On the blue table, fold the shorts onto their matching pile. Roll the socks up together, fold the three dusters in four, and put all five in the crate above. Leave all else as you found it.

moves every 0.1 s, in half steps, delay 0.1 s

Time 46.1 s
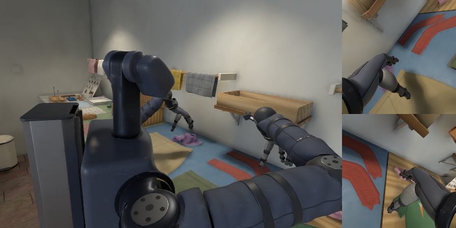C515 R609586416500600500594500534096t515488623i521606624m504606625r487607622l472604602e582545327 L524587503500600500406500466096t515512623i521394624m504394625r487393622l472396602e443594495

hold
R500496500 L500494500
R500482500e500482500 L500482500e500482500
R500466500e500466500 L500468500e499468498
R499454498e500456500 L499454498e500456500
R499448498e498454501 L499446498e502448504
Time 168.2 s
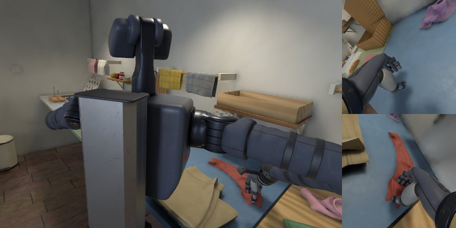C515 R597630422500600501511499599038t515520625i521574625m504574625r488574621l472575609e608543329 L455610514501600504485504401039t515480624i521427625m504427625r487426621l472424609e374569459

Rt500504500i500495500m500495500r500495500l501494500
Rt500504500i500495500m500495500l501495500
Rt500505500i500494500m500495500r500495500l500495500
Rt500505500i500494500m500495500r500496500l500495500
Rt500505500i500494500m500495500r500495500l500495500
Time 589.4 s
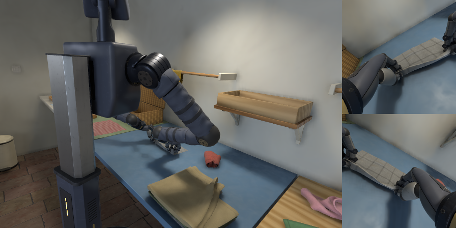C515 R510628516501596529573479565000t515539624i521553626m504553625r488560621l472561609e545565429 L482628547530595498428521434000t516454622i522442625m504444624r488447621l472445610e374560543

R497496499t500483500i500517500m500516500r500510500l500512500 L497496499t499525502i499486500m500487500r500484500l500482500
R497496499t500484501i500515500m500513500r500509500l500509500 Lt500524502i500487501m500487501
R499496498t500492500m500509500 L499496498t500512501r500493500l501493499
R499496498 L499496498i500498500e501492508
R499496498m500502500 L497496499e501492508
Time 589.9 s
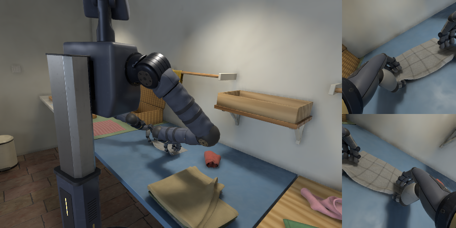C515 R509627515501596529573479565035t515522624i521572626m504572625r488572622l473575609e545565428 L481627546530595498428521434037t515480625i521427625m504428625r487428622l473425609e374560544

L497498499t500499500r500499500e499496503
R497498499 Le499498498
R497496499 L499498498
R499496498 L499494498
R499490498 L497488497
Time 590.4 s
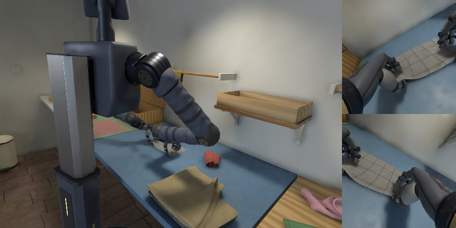C515 R509626515501596529573479565036t515521624i521572626m504572625r488572622l473575609e545565428 L481626546530595498428521434036t515479625i521427625m504428625r487427622l473425609e373559544

R497480497 L497480497
R497472497 L497472497
R497470497 L497470497
R498472496 L497472497
R497476497 L497476499
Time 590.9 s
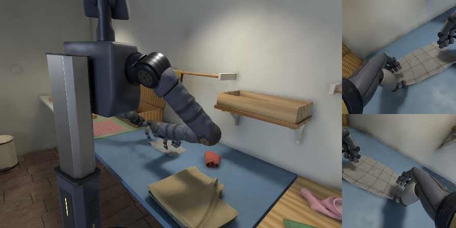C515 R508619514501596529573479565036t515521624i521572626m504572625r488572622l473575609e546564428 L480619545530595498428521434036t515479625i521427625m504428625r487427622l473425609e371556546

R497484499 L500482500
R500492500
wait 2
L499500498
R498500501500498500500t500492501i500509500m500508500r500509500l500508500 L498500501
R499498503498494501500t500483501i500517500m500516500r500514501l500514500e509492507 L497498503501502502500
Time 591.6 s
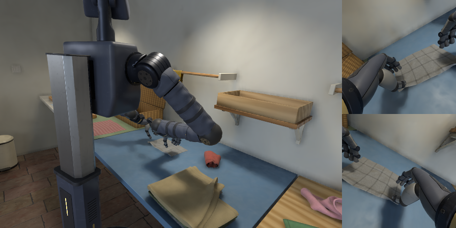C515 R508617514501596529573479565036t515521624i521572626m504573625r488572622l473575609e547563428 L480617545530595498428521434036t515479625i521427625m504428625r487427622l473425609e371555546

R500496504498490501500t500484500i500516499m500516500r500514500l500513500 L496496506
R500494506497488499500r500511500 L495494509501504502500
R501492508496484500500l500503499 L492492512501504502500
R501490508494478500500l500503499 L488492514501504502500
R500488511495474498500t500499500 L487490516501506502500
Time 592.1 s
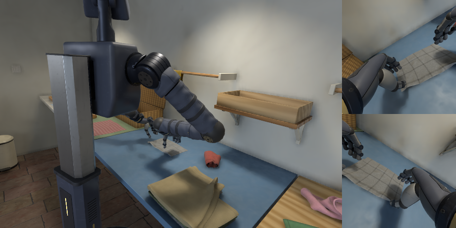C515 R508615516498596526564481574070t515505624i521589625m504589625r487590622l473589609e551559429 L478616548528596498426521437036t515479625i521427625m504428625r487427622l473425609e369552548

R499486513495472498500 L487488521503506503500
R499486518493470499500 L485488521503506503500
R499488518494468500500e526462515 L485488521501506502500
R498490516493468499500e524464516 L484490524502506504500
R496490517495468498500e519470514 L486490523502506504500
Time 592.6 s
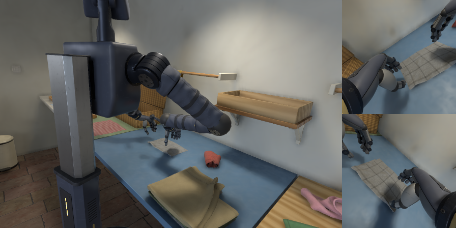C515 R507612519493598519540485590071t515504624i521590625m504590625r487591622l472592608e557550432 L474613553526597498421520441036t515479625i521427625m504428625r487427622l473425609e366546551

R496492517497468497500 L488490522503506503500
R496494517496468495500 L488490522503508503500
R494496516496468495500 L486492523502508504500
R493498518497468497500 L487492525502508504500
R493500518497466497500 L489492524503510503500e495468513
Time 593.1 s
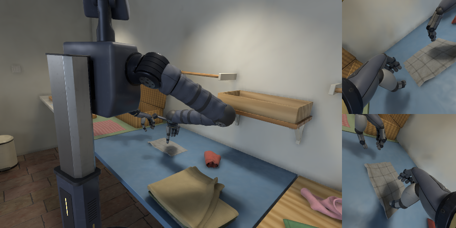C515 R506611523492599513513488598071t515504624i521590625m504590625r487591622l472592608e560545436 L471610559523597499417519447036t515479625i521427625m504428625r487427622l473425609e364541553

R494502518496466495500 L487492525503510503500
R493504518496468495500 L487492525503508503500
R490508517497468497500 L489494524503510503500
R492510516497468497500e503466544 L489494524503510503500
R493514518498468496500e501462549 L489494524503510503500
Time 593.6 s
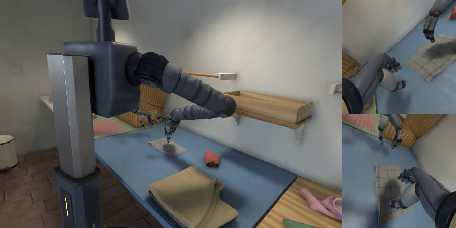C515 R504612528493600506478492597071t515504624i521590625m504590625r487591622l472592608e562535447 L467608567520598501412518456036t515479625i521427625m504428625r487427622l473425609e362531557

R493518518498468496500 L490496522502510504500
R492524516496468495500 L490496524502510504500
R492528516498470494500 L490496524503510503500
R492530516498472496500 L490498522504508505500
R491530515498474496500 L493498518504508505500
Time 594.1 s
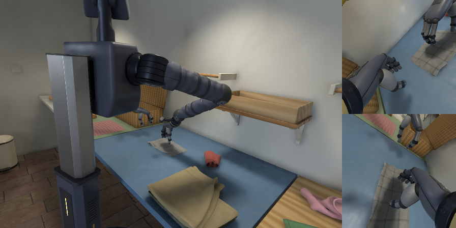C515 R501619533496600502450496587071t515504624i521590625m504590625r487591622l472592608e559525464 L464607573517599502408516465036t515479625i521427625m504428625r487427622l473425609e364524560

R492528512498478496500 L495498515503506503500
R493526509498482496500 L495500513503504501500
R497520508499484498500 L495500509503504501500
R498516505499488498500 L496498506501504502500
R498512505499492498500 L498500505501502502500
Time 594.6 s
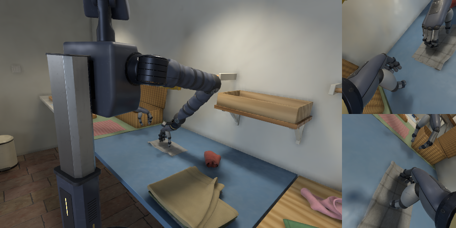C515 R500626536498600501434498575071t515504624i521590625m504590625r487591622l472592608e549517480 L462607577515599504406515470036t515479625i521427625m504428625r487427622l473425609e365520561

R499508503499494498500
hold
hold
hold
hold
hold
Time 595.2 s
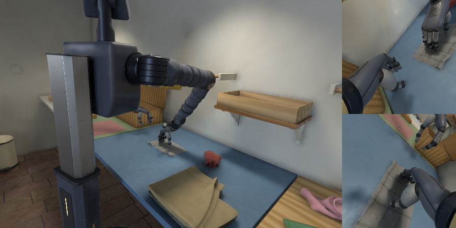C515 R500627537499600500432499573071t515504624i521590625m504590625r487591622l472592608e547516483 L462607577514599504405515471036t515479625i521427625m504428625r487427622l473425609e365520561

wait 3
R502502499
R501506497
R503508497
R503508497502500499500
R503508497
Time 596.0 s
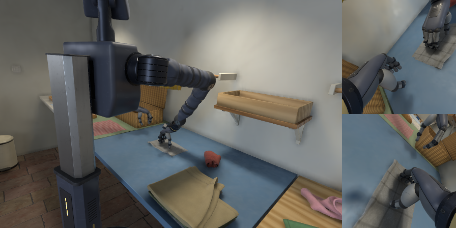C515 R500629536499600501432499573071t515504624i521590625m504590625r487591622l472592608e548518482 L462607577514599504405515471036t515479625i521427625m504428625r487427622l473425609e365520561

R503506497
hold
hold
hold
R499502498
R499506498
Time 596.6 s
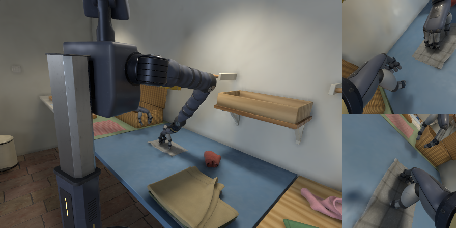C515 R501630536499600501432499573071t515504624i521590625m504590625r487591622l472592608e548519481 L462607577514599504405515471036t515479625i521427625m504428625r487427622l473425609e365520561

R500508500
R500508500
R500510500
hold
hold
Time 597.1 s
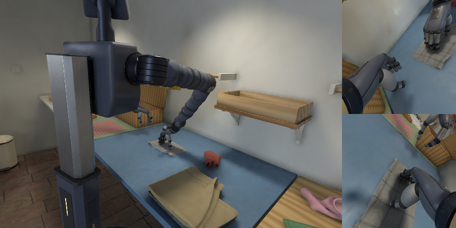C515 R500630536500600501432499573072t515502624i521590625m504589625r487591622l472592608e547519482 L462607577514599504405515471036t515479625i521427625m504428625r487427622l473425609e365520561

Rt500502500m500502500
Rt500503501
hold
R502508499501500502500m500502501
hold
Rt501504501
Rt501504500
hold
Rt500504500i500493501m500495500r500496500l500495501
Rt500505500
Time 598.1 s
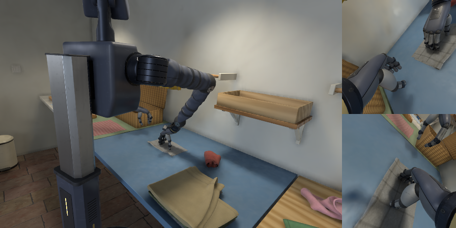C515 R500630536500600501432499573072t515503624i521589625m504590625r487591622l472592608e547519482 L462607577514599504405515471036t515479625i521427625m504428625r487427622l473425609e365520561

R502508499500500500500r500496500l500494501
Ri500496500m500495500r500495500l500495500
Rt500505500i500496500m500495500l500495500
Rt500506500m500495500r500495500l500496500
R501510497i500495500m500495500r500495500l500496500
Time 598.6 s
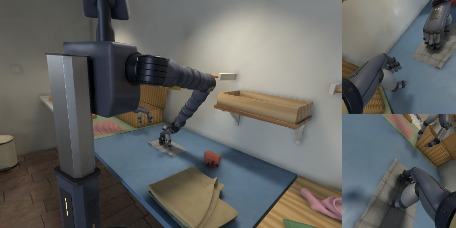C515 R500630536500600501432499573063t515505624i521582626m504584625r488583622l473582609e548519482 L462607577514599504405515471036t515479625i521427625m504428625r487427622l473425609e365520561

Rt500506500i500495500m500495500r500495500l500496500
Rt500506500i500495500m500495500r500495500l500496500
Rt501506500i500495500m500495500r500495500l500496500
Rt501507500i500494500m500495500r500495500l500496500
Ri500494500m500495500r500494500l500496500
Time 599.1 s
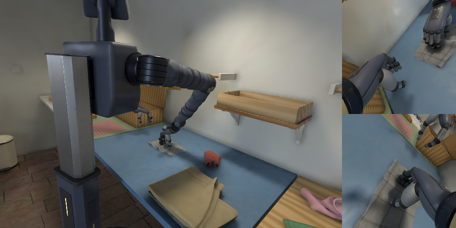C515 R500630536499600502432498573055t514508624i521577626m504578625r488576622l473576609e548520481 L462607577514599504405515471036t515479625i521427625m504428625r487427622l473425609e365520561

Rt501507501i500494500m500495500r500494500l500496500
Rt500507501i500493500m500495500r500494500l500496500
Ri500493499m500495500r500494500l500495500
Rt500506500i500493500m500495500r500494500l500495500
Rt501507500i500494500m500495500r500494500l500495500
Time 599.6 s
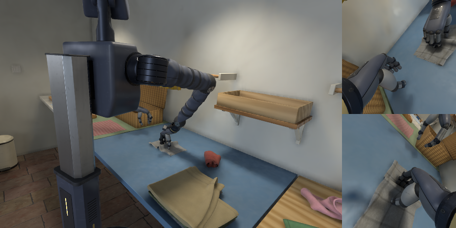C515 R500630536500600501432499573043t514511625i521568625m504570625r488567622l473570609e548519482 L462607577514599504405515471036t515479625i521427625m504428625r487427622l473425609e365520561

R502510499t501507500i500495500m500495500r500494500l500495500
Rt501507500i500493500m500495500r500494500l500495500
Rt501508500i500494500m500495500r500494500l500495500
Rt500509500i500494500m500495500r500494500l500495500
Rt500509500i500493500m500495500r500494499l500495500
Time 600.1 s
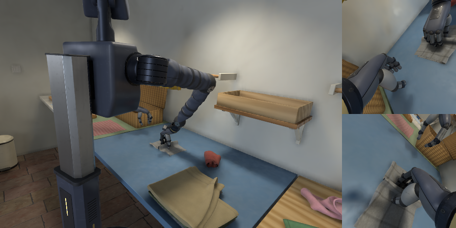C515 R500630536500600501432499573031t515516625i521560626m504563625r488557622l473562609e548519482 L462607577514599504405515471036t515479625i521427625m504428625r487427622l473425609e365520561

Rt500510500i500493500m500495500r500494499l500495500
R502510499t501505499i500493499m500495499r500494500l500495500
Ri500492499m500494500r500495500l500495500
R502508499i500493498m500495500r500496500l500495500
Rm500495500l500495500
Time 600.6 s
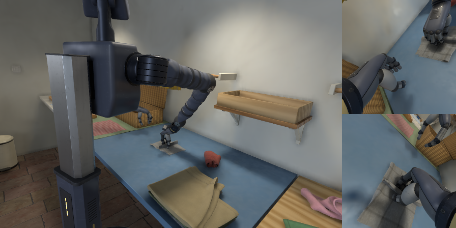C515 R500630536500600501432499573018t515521624i521551626m504555625r487549622l473555609e547519482 L462607577514599504405515471036t515479625i521427625m504428625r487427622l473425609e365520561

Rm500495500l500495500
Rm500495500
Rm500495500
Rt501512499i499499500m500499499
Rt502524495i499493497m500497497
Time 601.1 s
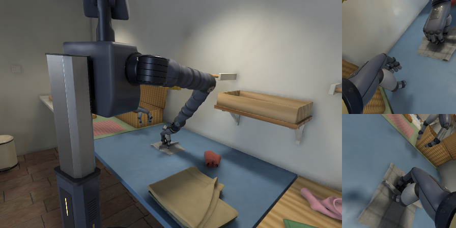C515 R500630536500600501432499573012t515521624i521547624m504548625r487547622l473549609e548519482 L462607577514599504405515471036t515479625i521427625m504428625r487427622l473425609e365520561

Rt503535489i498486494m501494496
Rt503532488i498485493m501493497
Rm501492497
Rt503529488i498484492m500491496
Rt503530488m500491496
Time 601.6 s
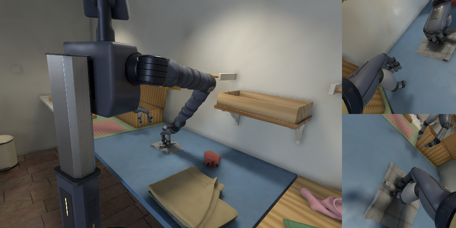C515 R500630536500600501432499573000t515532623i521546624m505547624r487547622l473549609e548519481 L462607577514599504405515471036t515479625i521427625m504428625r487427622l473425609e365520561

hold
hold
Rt503530488
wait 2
R501500497
R501490497
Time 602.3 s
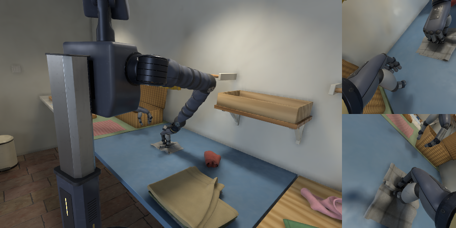C515 R500630536500600501432499573000t515532624i521547624m505547625r487547622l473549609e548519481 L462607577514599504405515471036t515479625i521427625m504428625r487427622l473425609e365520561

R502478499
R504466498
R503458497
R501454497499500503500
R501454497
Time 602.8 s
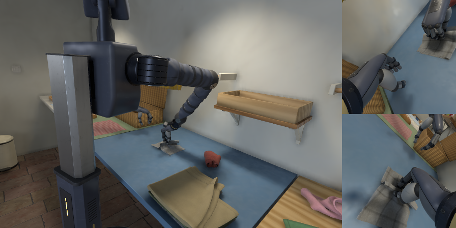C515 R501622535499600501432498573000t515532624i521547624m505547625r487547622l473549609e550511480 L462607577514599504405515471036t515479625i521427625m504428625r487427622l473425609e365520561

R502454499
R504454498501500502500
R504452498
R503452497501502502500
R503452497
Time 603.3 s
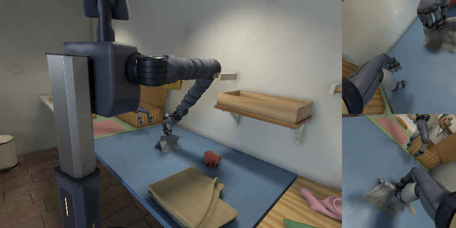C515 R502609535498600502432497573000t515533624i521547624m505547625r487547622l473549609e551499479 L462607577514599504405515471036t515479625i521427625m504428625r487427622l473425609e365520561

R504454498503500501500
R503456501503500501500
R502462499
R502468499e499468492
R504476498e502482490
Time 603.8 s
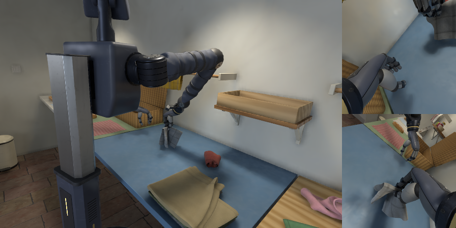C515 R503597535497600503433495574000t515533624i521547624m505547625r487547622l473549609e552489476 L462607577514599504405515471036t515479625i521427625m504428625r487427622l473425609e365520561

R502484499501502502500e503488492
R502492499e499492498
R500498500500500500500e498496501
hold
hold
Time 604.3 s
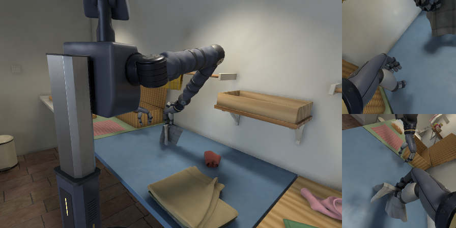C515 R503594535496600504433494574000t515533624i521547624m505547625r487547622l473549609e552487475 L462607577514599504405515471036t515479625i521427625m504428625r487427622l473425609e365520561

hold
hold
hold
hold
hold
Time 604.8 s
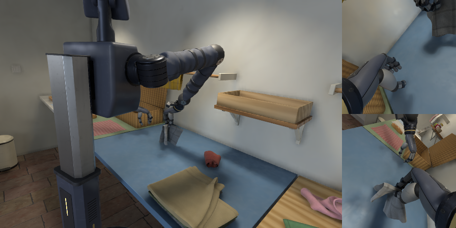C515 R503594535496600504433495574000t515533624i521547624m505547625r487547622l473549609e552487475 L462607577514599504405515471036t515479625i521427625m504428625r487427622l473425609e365520561

hold
hold
hold
hold
hold
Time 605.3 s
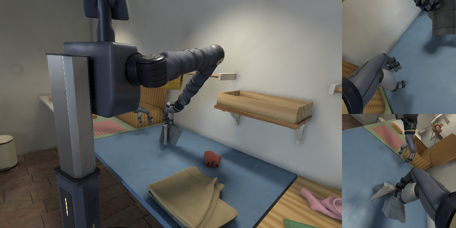C515 R503594535496600504433495574000t515533624i521547624m505547625r487547622l473549609e552487475 L462607577514599504405515471036t515479625i521427625m504428625r487427622l473425609e365520561

hold
hold
hold
hold
hold
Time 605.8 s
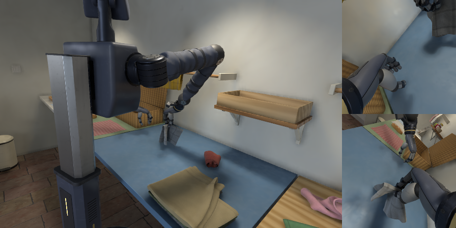C515 R503594535496600504433495574000t515533624i521547624m505547625r487547622l473549609e552487475 L462607577514599504405515471036t515479625i521427625m504428625r487427622l473425609e365520561

hold
hold
hold
hold
hold
hold
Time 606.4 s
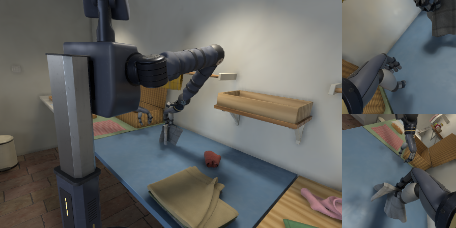C515 R503594535496600504433495574000t515533624i521547624m505547625r487547622l473549609e552487475 L462607577514599504405515471036t515479625i521427625m504428625r487427622l473425609e365520561

hold
hold
hold
hold
hold
hold
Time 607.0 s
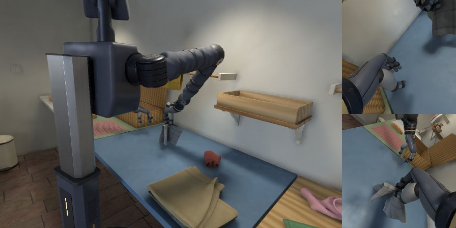C515 R503594535496600504433495574000t515533624i521547624m505547625r487547622l473549609e552487475 L462607577514599504405515471036t515479625i521427625m504428625r487427622l473425609e365520561

hold
R504494498
R507486497e506490489
R511478495e508486484
R515472494e510482478
R518466490500502500500e511476474
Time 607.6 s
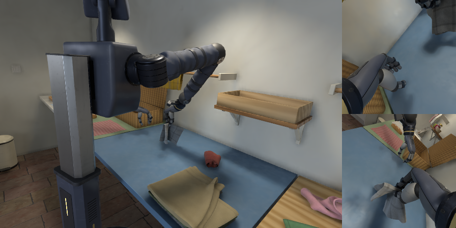C515 R505591534496600504433495574000t515533624i521547624m505547625r487547622l473549609e553484472 L462607577514599504405515471036t515479625i521427625m504428625r487427622l473425609e365520561

R518460490501502497500e508472473
R521456489e511470465
R526448489500502500500e513468458
R531440487500502500500e513462449
R534436483501502497500e513464443
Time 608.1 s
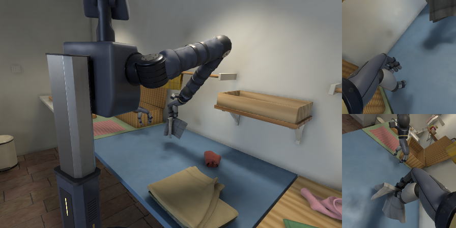C515 R511578532497600505434494575000t515533624i521547624m505547625r487547622l473549609e557475461 L462607577514599504405515471036t515479625i521427625m504428625r487427622l473425609e365520561

R533430480501502497500e512464436
R535424479501502497500e512466430
R536422476501502497500e508470427
R537422474500504500500e506474426
R536424472500504500500e509484423
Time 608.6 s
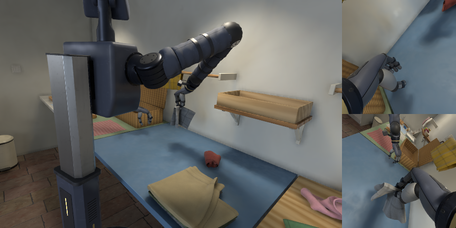C515 R521558526500600507436495577000t515533624i521547624m505547625r487547622l473549609e560466441 L462607577514599504405515471036t515479625i521427625m504428625r487427622l473425609e365520561

R536424472e514502420
R535424470502502499500e517520417
R536426467e518534419
R537428465500502500500e517542426
R541428463499502498500e515548433
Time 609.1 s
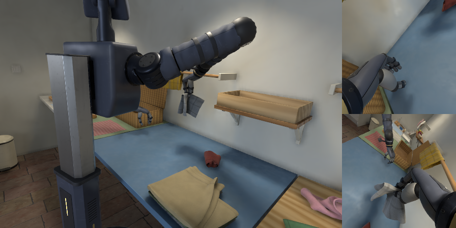C515 R531537517500600508438494578000t515533624i521547624m505547625r487547622l473549609e564473419 L462607577514599504405515471036t515479625i521427625m504428625r487427622l473425609e365520561

R543430463501502497500e512550441
R545434462502504499500e504536448
R546438459
R547440457500502500500
R551442457501502497500
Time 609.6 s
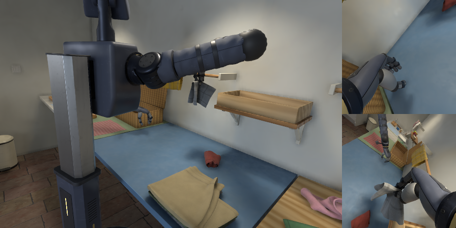C515 R543519506501600510440493580000t515533624i521547624m505547625r487547622l473549609e565482405 L462607577514599504405515471036t515479625i521427625m504428625r487427622l473425609e365520561

R555446455
R558450456501502497500
R563454458
R568458461501500497500
R569460462500502496500
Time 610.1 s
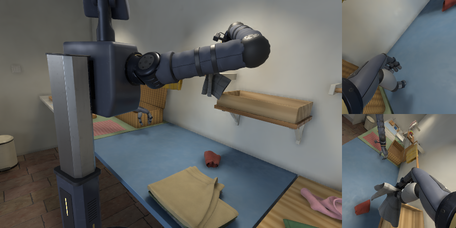C515 R560505494503599512442492581000t515533624i521547624m505547625r487547622l473549609e564486398 L462607577514599504405515471036t515479625i521427625m504428625r487427622l473425609e365520561

R573464467
R577468472501502497500
R579474477501502497500
R584478482
R585484490498500496500
